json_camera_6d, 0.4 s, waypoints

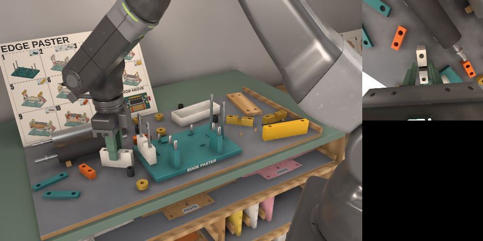R -160 76 805, 3 88 48, 18 -48 86, 26. Base. Camera 1319, -4 -88 -48
{"arm": {"position": [-0.160, 0.076, 0.805], "rotation": [-0.983, -0.056, 0.173, 0.178, -0.478, 0.860], "gripper": 0.026}, "base": [0.000, 0.000, 0.000]}

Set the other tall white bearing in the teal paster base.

{"arm": {"position": [-0.160, 0.072, 0.803], "rotation": [-0.983, -0.056, 0.173, 0.179, -0.476, 0.861], "gripper": 0.000}, "base": [0.000, 0.000, 0.000]}
